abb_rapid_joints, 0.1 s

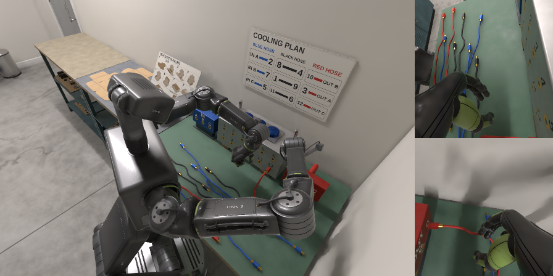R joints 116 35 -120 90 -87 95 -32, 528 -258 177, 13 19 -97, -11 -97 -20, 31, tips 15 24 124, 24 69 125, 6 70 125, -10 40 66, -21 39 60. L joints 96 3 -95 79 -78 101 36, 458 -19 137, 34 -18 -92, 69 -62 37, 30, tips 15 -24 124, 24 -69 125, 6 -70 125, -10 -40 66, -22 -39 60. Torso joints 441. Base. Camera -1 -513 922, 33 63 -70, 89 -45 2
T_ROB_R: MoveAbsJ [116.1,34.9,-119.9,90.1,-87.3,94.6,-32.2], vmax, fine, tool0;
T_ROB_R: g_MoveTo 30.6;
T_ROB_R: Set_thumb [15.1,23.6,124.0];
T_ROB_R: Set_index [23.9,68.9,125.2];
T_ROB_R: Set_middle [6.3,69.6,125.0];
T_ROB_R: Set_ring [-10.2,40.1,65.9];
T_ROB_R: Set_little [-21.0,38.8,59.5];
T_ROB_L: MoveAbsJ [96.5,3.3,-95.4,79.0,-78.2,101.5,36.0], vmax, fine, tool0;
T_ROB_L: g_MoveTo 30.2;
T_ROB_L: Set_thumb [15.2,-24.2,124.3];
T_ROB_L: Set_index [23.9,-69.3,125.3];
T_ROB_L: Set_middle [6.4,-69.6,125.2];
T_ROB_L: Set_ring [-9.8,-40.3,65.9];
T_ROB_L: Set_little [-21.7,-39.0,59.7];
Set_torso [440.6];
Set_base [0.0,0.0,0.0];

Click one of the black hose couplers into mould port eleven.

T_ROB_R: MoveAbsJ [117.5,32.5,-119.9,91.8,-84.6,99.2,-23.3], vmax, fine, tool0;
T_ROB_R: g_MoveTo 30.8;
T_ROB_R: Set_thumb [15.0,23.7,124.0];
T_ROB_R: Set_index [23.8,69.6,125.4];
T_ROB_R: Set_middle [6.3,69.6,125.2];
T_ROB_R: Set_ring [-10.2,40.0,66.0];
T_ROB_R: Set_little [-21.3,38.9,58.9];
T_ROB_L: MoveAbsJ [96.9,5.5,-96.8,81.9,-73.1,101.5,45.4], vmax, fine, tool0;
T_ROB_L: g_MoveTo 30.3;
T_ROB_L: Set_thumb [14.9,-23.7,124.4];
T_ROB_L: Set_index [24.0,-69.3,125.3];
T_ROB_L: Set_middle [6.4,-69.9,125.6];
T_ROB_L: Set_ring [-9.8,-40.3,65.8];
T_ROB_L: Set_little [-21.5,-39.1,59.3];
